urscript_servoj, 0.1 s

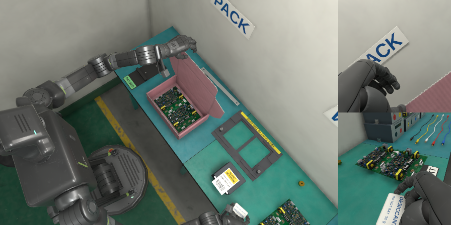R joints 16 39 3 82 15 -51 83, 568 -530 78, 63 23 -74, 34 -94 -1, 44, tips 15 7 124, 15 87 125, 6 45 62, -10 42 56, -22 41 51. L joints 66 25 -38 94 16 -73 37, 664 165 386, 57 0 -82, -82 1 -57, 28, tips 15 -25 125, 21 -68 125, 4 -69 125, -13 -69 122, -27 -71 109. Torso joints 334. Base. Camera 289 -314 1244, 18 30 -94, 88 -47 1
servoj([0.2879, 0.6770, 0.0442, 1.4249, 0.2642, -0.8924, 1.4569]) # right
rq_move(138) # right
set_thumb([0.015, 0.007, 0.124]) # right
set_index([0.015, 0.087, 0.125]) # right
set_middle([0.006, 0.045, 0.062]) # right
set_ring([-0.010, 0.042, 0.056]) # right
set_little([-0.022, 0.041, 0.051]) # right
servoj([1.1483, 0.4364, -0.6561, 1.6461, 0.2727, -1.2802, 0.6493]) # left
rq_move(181) # left
set_thumb([0.015, -0.025, 0.125]) # left
set_index([0.021, -0.068, 0.125]) # left
set_middle([0.004, -0.069, 0.125]) # left
set_ring([-0.013, -0.069, 0.122]) # left
set_little([-0.027, -0.071, 0.109]) # left
set_torso([0.334])
set_base([0.000, 0.000, 0.0000])

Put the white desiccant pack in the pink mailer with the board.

servoj([0.2875, 0.6878, 0.0445, 1.4417, 0.2753, -0.9101, 1.4581]) # right
rq_move(179) # right
set_thumb([0.016, 0.019, 0.124]) # right
set_index([0.016, 0.074, 0.125]) # right
set_ring([-0.010, 0.043, 0.056]) # right
set_little([-0.021, 0.040, 0.052]) # right
servoj([1.1494, 0.4360, -0.6562, 1.6444, 0.2727, -1.2800, 0.6486]) # left
rq_move(180) # left
set_thumb([0.015, -0.025, 0.124]) # left
set_ring([-0.013, -0.070, 0.122]) # left
set_base([0.000, 0.000, 0.0001])
